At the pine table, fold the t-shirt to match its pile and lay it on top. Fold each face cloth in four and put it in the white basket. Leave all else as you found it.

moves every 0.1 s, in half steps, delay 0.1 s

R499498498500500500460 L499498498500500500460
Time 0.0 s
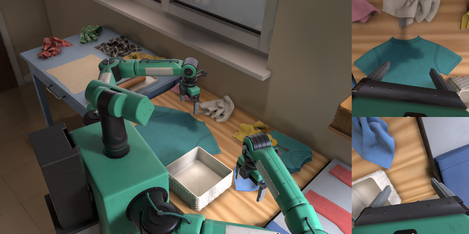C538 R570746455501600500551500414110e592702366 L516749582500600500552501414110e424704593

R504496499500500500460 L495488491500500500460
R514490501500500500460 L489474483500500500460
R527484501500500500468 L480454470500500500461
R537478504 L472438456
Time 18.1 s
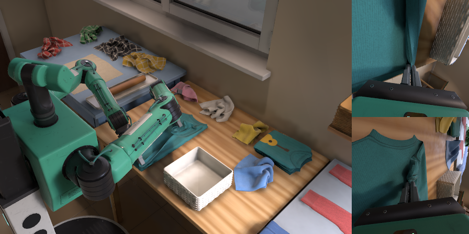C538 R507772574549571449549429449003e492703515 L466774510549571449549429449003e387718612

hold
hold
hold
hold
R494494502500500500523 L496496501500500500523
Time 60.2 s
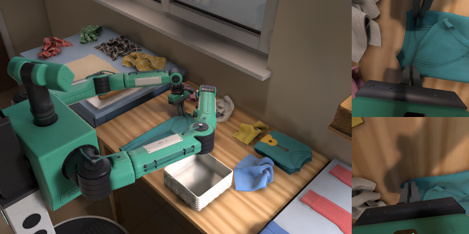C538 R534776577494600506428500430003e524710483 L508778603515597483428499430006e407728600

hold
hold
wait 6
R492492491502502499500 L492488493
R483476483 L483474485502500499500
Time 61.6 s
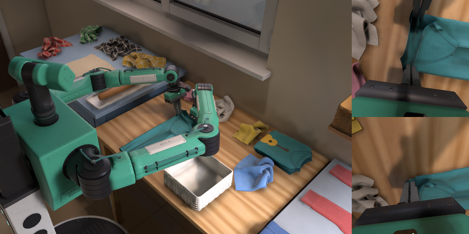C538 R529768573496600508428503430003e528705475 L503770598517597486429503430003e400725605

R463440461502500496500 L460440460503500497500
R460442460502500496500e512462464 L458442462502500496500
R459440459505500496500 L457440460503500495500
R459436459506500495500 L457436460506500495500
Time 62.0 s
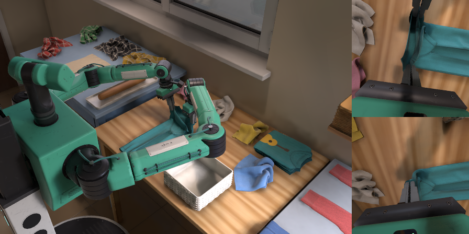C538 R521756565499599511428507431003e532697467 L495758590520597488429506430003e393722609

R459434459505500493500 L457436460506502495500
R459434459505500493500 L456436458506502495500
R456440458505500493500 L455442457505500493500
R455450457506500495500 L455450457508500494500e480474511
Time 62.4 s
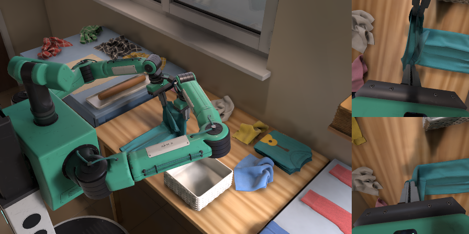C538 R513743557504599516429513431003e534689458 L486745582525597492429513431003e387718612

R455468454506500495500e503478469 L455468457508500494500
R455488454505500493500 L453488455506500495500
R451508452505500493500 L452510454505500493500
R451526452505500493500 L452528454505500493500
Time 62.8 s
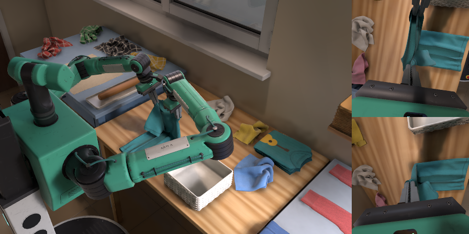C538 R503736547508598520430520432003e535684451 L477738573529596498430520431003e382714614

R451540452506500495500 L451542452506500495500
R451548452506500495500 L451550452506500495500
R452550451506500495500 L451552455506500495500
R454550453505500493500 L452550457506500495500
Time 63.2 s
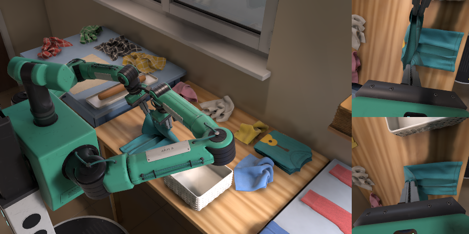C538 R493744538513596525431526433003e536687447 L467746563534594502431526432003e377719615

R455550454505500493500e503516500 L453550455506500495500
R455548457505500496500 L456550458505500496500
R456550458505500496500 L457552460503500495500
R458554457503500495500 L457552460503500495500
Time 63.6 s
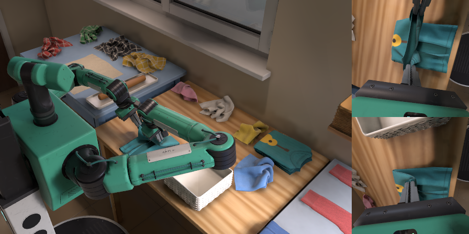C538 R484755529517594529432532434003e537690446 L457756554538592505432531433003e373725615

R459554459503500495500 L460554460505500496500
R461552462505500496500 L463554463505500496500
R469546468503500497500 L468548470505500496500
R477534478e499520514 L477534478
